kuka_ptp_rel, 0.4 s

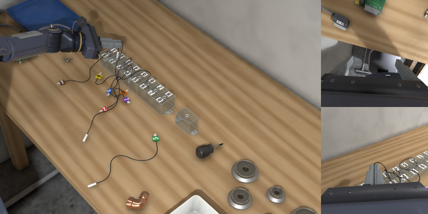R joints -45 68 -45 68 -69 39 115, 735 -113 110, 79 -52 -31, -57 -82 -7, 0. L joints -28 12 -13 97 -17 77 20, 409 181 150, 0 0 -100, 0 -100 0, 110. Torso joints 372. Camera -227 -1017 1191, 55 41 -72, 61 -79 2

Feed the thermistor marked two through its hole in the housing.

R: PTP_REL {A1 -0.01, A2 0.29, A3 -0.03, A4 -0.02, A5 -0.02, A6 -0.02, A7 0.29}
R: GRIP(1.7)
